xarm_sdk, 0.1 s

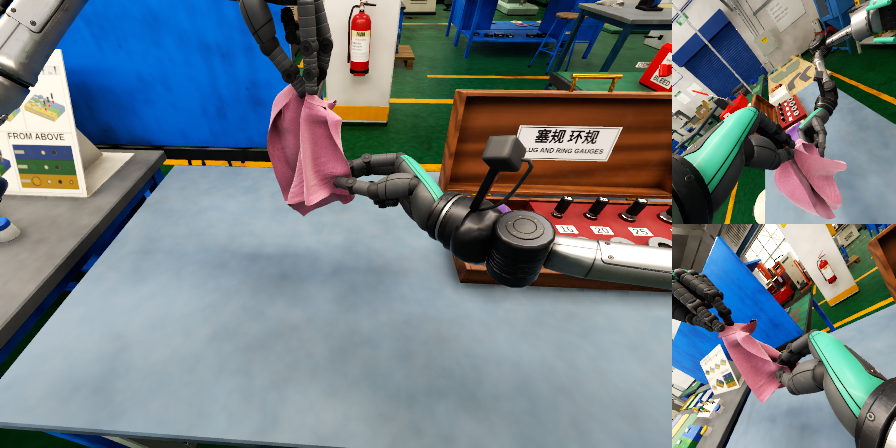R 483 22 202, 13 98 -17, 99 -12 4, 0, tips 15 44 123, 23 53 124, 6 53 124, -11 43 56, -22 42 51. L 509 65 322, -9 -31 -95, 0 95 -31, 0, tips 15 -38 125, 24 -50 126, 4 -48 126, -10 -43 56, -22 -42 51. Base. Head 4 36. Camera 149 6 442, 72 6 -70, 7 -100 -1
right.set_servo_cartesian([482.6, 22.3, 202.4, 167.4, -79.7, 95.2])
right.set_gripper_position(0)
right.move_thumb(14.5, 43.7, 122.5)
right.move_index(23.4, 53.1, 124.4)
right.move_middle(6.2, 53.4, 124.0)
right.move_ring(-10.6, 42.7, 55.6)
right.move_little(-22.0, 41.5, 51.0)
left.set_servo_cartesian([509.3, 64.8, 321.7, -161.8, -4.9, 178.6])
left.set_gripper_position(0)
left.move_thumb(15.0, -37.6, 125.5)
left.move_index(23.8, -49.9, 125.6)
left.move_middle(4.1, -48.3, 126.1)
left.move_ring(-10.0, -42.5, 56.0)
left.move_little(-21.8, -41.5, 51.1)
base.move(0.0, 0.0, 0.0)
head.move(4.0, 36.0)

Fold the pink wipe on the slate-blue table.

right.set_servo_cartesian([483.2, 15.2, 208.1, 166.3, -76.2, 100.8])
right.move_thumb(17.1, 55.0, 118.2)
right.move_index(22.1, 47.1, 122.1)
right.move_middle(5.5, 47.8, 121.4)
right.move_ring(-10.8, 43.0, 55.3)
right.move_little(-21.3, 41.1, 51.3)
left.set_servo_cartesian([508.9, 72.3, 319.5, -160.7, -7.4, 184.0])
left.move_thumb(16.8, -59.7, 117.5)
left.move_index(20.6, -39.2, 122.0)
left.move_middle(5.3, -38.0, 120.3)
left.move_ring(-10.4, -42.0, 56.6)
left.move_little(-21.4, -41.5, 51.0)
base.move(0.0, 0.2, 0.0)
